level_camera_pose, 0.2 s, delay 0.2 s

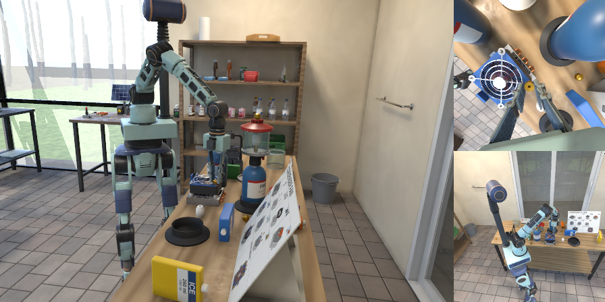R -33 448 1234, -1 100 0, 85 0 -53, 24. Base. Camera 573, 1 26 97, 100 -3 0
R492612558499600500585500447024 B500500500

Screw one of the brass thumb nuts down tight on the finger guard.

R492612559500600499513499401013
